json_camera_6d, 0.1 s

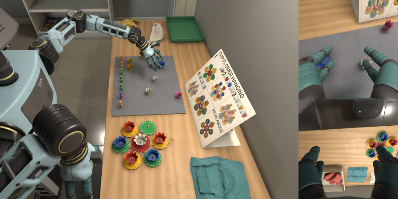R -157 194 510, -3 65 76, -2 -76 65, 112, tips 19 -66 131, 19 66 131, -19 66 131, -19 -66 131. L 56 -214 1199, 61 59 53, -16 75 -65, 65, tips 19 41 131, 19 -41 131, -19 -40 132, -19 41 131. Base. Camera 881, 3 -65 -76
{"right": {"position": [-0.157, 0.194, 0.510], "rotation": [-0.999, -0.001, -0.037, -0.023, -0.763, 0.646], "gripper": 0.112, "thumb": [0.019, -0.066, 0.131], "index": [0.019, 0.066, 0.131], "middle": [-0.019, 0.066, 0.131], "ring": [-0.019, -0.066, 0.131]}, "left": {"position": [0.056, -0.214, 1.199], "rotation": [0.779, -0.307, -0.546, -0.160, 0.745, -0.647], "gripper": 0.065, "thumb": [0.019, 0.041, 0.131], "index": [0.019, -0.041, 0.131], "middle": [-0.019, -0.040, 0.132], "ring": [-0.019, 0.041, 0.131]}, "base": [0.000, 0.000, 0.000]}

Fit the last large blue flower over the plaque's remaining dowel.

{"right": {"position": [-0.157, 0.194, 0.510], "rotation": [-0.999, -0.002, -0.038, -0.023, -0.763, 0.646], "gripper": 0.112, "thumb": [0.019, -0.066, 0.131], "index": [0.019, 0.066, 0.131], "middle": [-0.019, 0.066, 0.131], "ring": [-0.019, -0.066, 0.131]}, "left": {"position": [0.076, -0.253, 1.248], "rotation": [0.785, -0.389, -0.482, -0.021, 0.761, -0.649], "gripper": 0.066, "thumb": [0.019, 0.041, 0.131], "index": [0.019, -0.041, 0.131], "middle": [-0.019, -0.041, 0.132], "ring": [-0.019, 0.041, 0.131]}, "base": [0.000, 0.000, 0.000]}
